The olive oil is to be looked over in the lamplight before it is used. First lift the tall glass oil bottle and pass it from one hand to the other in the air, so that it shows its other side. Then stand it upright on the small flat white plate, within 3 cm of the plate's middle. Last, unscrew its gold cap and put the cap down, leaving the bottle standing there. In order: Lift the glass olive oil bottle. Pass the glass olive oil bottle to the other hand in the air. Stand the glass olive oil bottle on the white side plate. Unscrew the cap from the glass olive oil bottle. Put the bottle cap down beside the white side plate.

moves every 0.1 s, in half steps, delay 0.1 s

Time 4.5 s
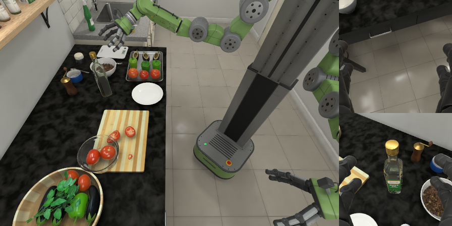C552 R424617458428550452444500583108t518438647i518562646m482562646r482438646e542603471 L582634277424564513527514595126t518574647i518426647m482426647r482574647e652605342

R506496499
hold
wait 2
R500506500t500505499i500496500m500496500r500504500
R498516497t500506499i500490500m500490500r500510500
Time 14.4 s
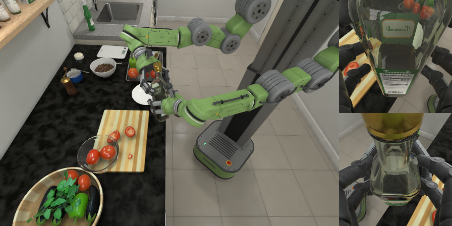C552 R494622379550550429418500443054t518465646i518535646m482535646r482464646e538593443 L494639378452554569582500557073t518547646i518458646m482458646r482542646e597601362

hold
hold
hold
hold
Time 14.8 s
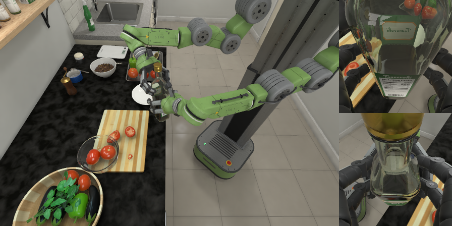C552 R494622379550550429418500443054t518465646i518535646m482535646r482464646e538593443 L494639378452554569582500558077t518547646i518453646m482453646r482547646e597601362

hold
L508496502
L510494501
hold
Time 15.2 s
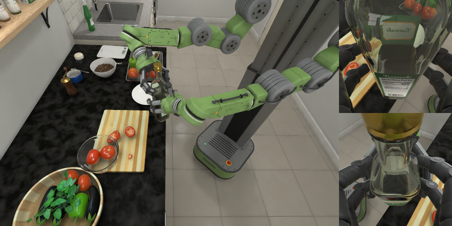C552 R494622379550550429418500443054t518465646i518535646m482535646r482464646e538593443 L494639378452554569582500558078t518547646i518453646m482453646r482547646e598601362

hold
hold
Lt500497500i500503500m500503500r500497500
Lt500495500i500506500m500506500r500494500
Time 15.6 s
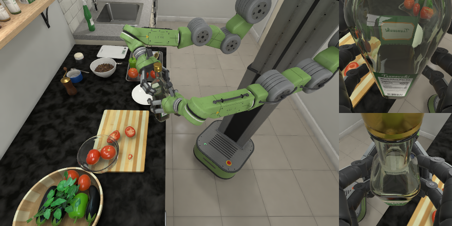C552 R494622379550550429418500443054t518465646i518535646m482535646r482464646e538593443 L494639378452554569582500558078t518547646i518453646m482453646r482547646e598601362

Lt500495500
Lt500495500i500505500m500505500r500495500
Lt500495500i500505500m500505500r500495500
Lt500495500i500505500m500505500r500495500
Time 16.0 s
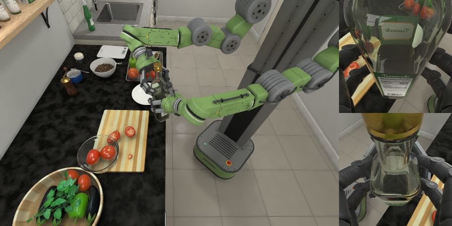C552 R494622379550550429418500443054t518465646i518535646m482535646r482464646e538593443 L494639378452554569582500558066t518541646i518459646m482459646r482541646e598601362

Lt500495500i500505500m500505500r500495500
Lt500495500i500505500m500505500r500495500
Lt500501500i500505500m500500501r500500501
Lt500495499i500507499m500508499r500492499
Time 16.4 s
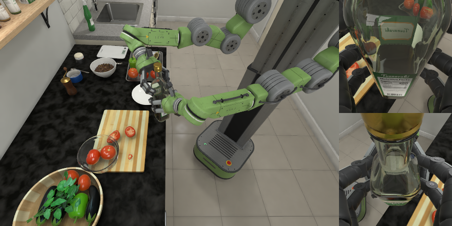C552 R494622379550550429418500443054t518465646i518535646m482535646r482464646e538593443 L494639378452554569582500557058t518537647i518463646m482463646r482538646e598601362

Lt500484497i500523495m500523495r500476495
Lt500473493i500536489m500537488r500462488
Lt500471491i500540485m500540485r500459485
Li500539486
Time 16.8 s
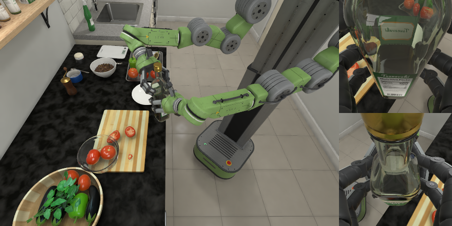C552 R494622379550550429418500443054t518465646i518535646m482535646r482464646e538593443 L494639378452554569582500557054t518536646i518465646m482465646r482536646e598601362

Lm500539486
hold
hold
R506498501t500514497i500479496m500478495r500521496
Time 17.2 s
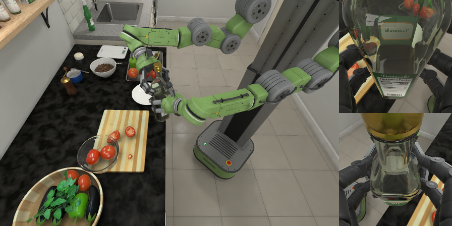C552 R494622379550550429418500443054t518465646i518535646m482535646r482464646e538593443 L494639378452554569582500557054t518535646i518465646m482465646r482536646e598601362

Rt500501500i500499500m500499500r500501500
R506496501t500499500i500501500m500501500r500499500 L506496501
Rt500499500i500501500m500501500r500499500 L506494501500500500500
Rt500498500i500501500m500501500r500499500
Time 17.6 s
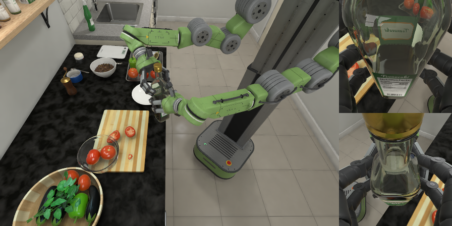C552 R494622379550550429418500443058t518463646i518538646m482537646r482462646e538593443 L494639378452554569582500558054t518535646i518465646m482465646r482536646e598601362

Rt500498500i500502500m500502500r500498500
Rt500491500i500508500m500509500r500492500
Rt500491500i500509500m500509500r500490500
Rr500493500
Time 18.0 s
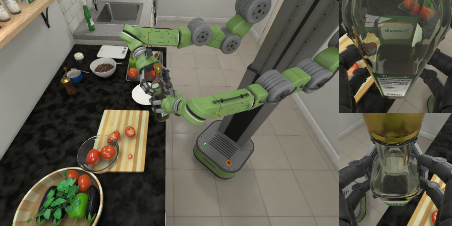C552 R494622379550550429418500443068t518458646i518542647m482542646r482458646e538593443 L494639378452554569582500557054t518535646i518465646m482465646r482536646e598601362

hold
hold
hold
R501498506
R495496515501504502500
